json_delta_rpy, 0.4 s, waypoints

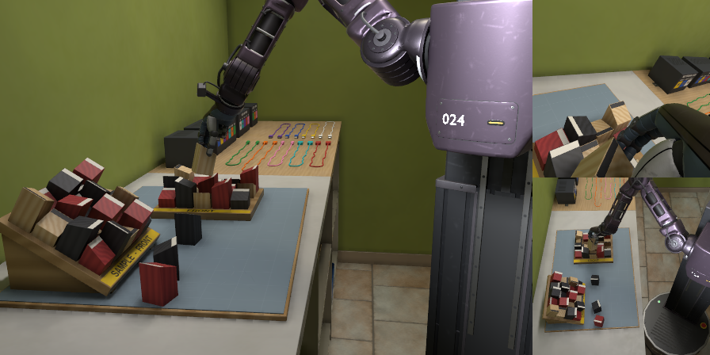R 135 -596 165, 24 -11 -96, -43 -90 -1, 34, tips 12 16 104, 20 63 105, 6 63 105, -8 35 48, -18 35 43. Base. Camera 877 276 393, -71 -66 -25, -67 74 -2

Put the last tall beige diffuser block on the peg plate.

{"arm": {"position": {"x": -72.0, "y": 36.9, "z": -7.7}, "rotation": {"roll": 5.6, "pitch": 12.6, "yaw": -27.4}, "grip": 0.24, "thumb": {"thumb_x": 2.9, "thumb_y": 30.7, "thumb_z": -10.8}, "index": {"index_x": -1.7, "index_y": -17.4, "index_z": -4.2}, "middle": {"middle_x": -0.7, "middle_y": -15.8, "middle_z": -5.0}, "ring": {"ring_x": -1.0, "ring_y": 1.1, "ring_z": -1.1}, "little": {"little_x": 0.2, "little_y": 0.2, "little_z": -0.3}}}
